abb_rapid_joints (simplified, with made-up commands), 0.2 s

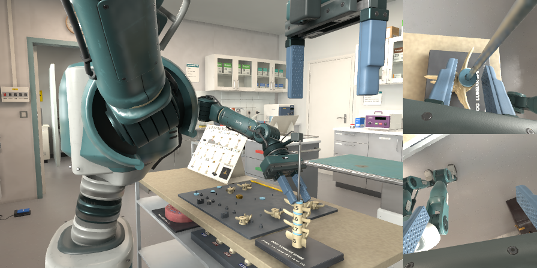R joints 28 121 3 118 -49 104 -155, 257 -384 1255, 0 0 -100, 0 -100 0, 110. L joints 90 23 -105 97 -74 32 -25, 449 -91 1000, 3 -71 -70, -100 -5 0, 32. Torso joints 452. Base. Camera -1 -672 1233, 31 95 -10, 95 -31 -1
T_ROB_R: MoveAbsJ [28.4,121.2,2.6,117.5,-48.8,103.9,-154.6], v10, fine, tool0;
T_ROB_R: g_MoveTo 110.0;
T_ROB_L: MoveAbsJ [90.1,22.6,-104.7,96.5,-73.7,32.2,-24.6], v10, fine, tool0;
T_ROB_L: g_MoveTo 32.3;
Set_torso [451.7];
Set_base [0.0,0.0,0.0];

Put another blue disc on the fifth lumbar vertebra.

T_ROB_L: MoveAbsJ [90.5,23.6,-104.4,97.3,-73.3,32.8,-24.9], v30, fine, tool0;
